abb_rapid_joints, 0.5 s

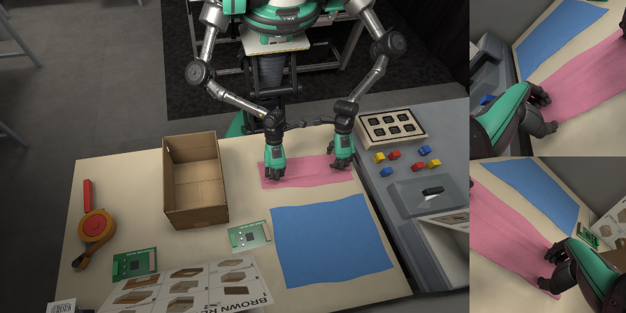R joints 44 30 -54 90 26 -73 48, 539 -114 820, -13 0 -99, 99 -1 -13, 39, tips 15 19 125, 20 74 125, 4 74 125, -12 75 122, -27 77 109. L joints 57 35 -72 90 36 -69 57, 536 113 820, -14 1 -99, -99 0 14, 39, tips 14 -19 124, 21 -73 125, 4 -74 125, -12 -75 122, -27 -76 109. Torso joints 298. Base. Camera 983 -354 1711, -50 9 -86, 17 99 0
T_ROB_R: MoveAbsJ [43.6,29.6,-54.1,90.0,26.4,-73.4,47.7], vmax, fine, tool0;
T_ROB_R: g_MoveTo 39.3;
T_ROB_R: Set_thumb [14.6,19.5,124.5];
T_ROB_R: Set_index [20.4,73.6,125.1];
T_ROB_R: Set_middle [4.0,74.0,124.9];
T_ROB_R: Set_ring [-12.4,74.8,121.9];
T_ROB_R: Set_little [-27.4,76.7,109.5];
T_ROB_L: MoveAbsJ [56.7,34.9,-72.2,90.1,35.5,-68.6,57.4], vmax, fine, tool0;
T_ROB_L: g_MoveTo 39.2;
T_ROB_L: Set_thumb [14.5,-19.2,124.4];
T_ROB_L: Set_index [20.8,-73.0,125.2];
T_ROB_L: Set_middle [4.2,-73.9,125.1];
T_ROB_L: Set_ring [-12.2,-74.7,121.7];
T_ROB_L: Set_little [-27.0,-76.2,109.2];
Set_torso [298.2];
Set_base [0.0,0.0,0.0];

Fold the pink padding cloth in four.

T_ROB_R: MoveAbsJ [45.0,28.0,-53.9,86.4,26.9,-72.4,46.2], vmax, fine, tool0;
T_ROB_R: g_MoveTo 40.0;
T_ROB_R: Set_thumb [15.0,20.3,124.5];
T_ROB_R: Set_index [21.3,75.5,125.7];
T_ROB_R: Set_middle [4.0,73.7,125.2];
T_ROB_R: Set_ring [-12.4,74.2,121.6];
T_ROB_R: Set_little [-27.4,76.3,109.5];
T_ROB_L: MoveAbsJ [57.5,33.1,-71.9,86.5,36.3,-67.7,55.6], vmax, fine, tool0;
T_ROB_L: g_MoveTo 40.5;
T_ROB_L: Set_thumb [14.7,-19.7,124.4];
T_ROB_L: Set_index [20.9,-76.2,125.2];
T_ROB_L: Set_middle [4.2,-73.8,125.3];
T_ROB_L: Set_ring [-12.2,-74.5,121.7];
T_ROB_L: Set_little [-27.1,-76.1,109.2];
Set_base [0.1,0.0,0.0];
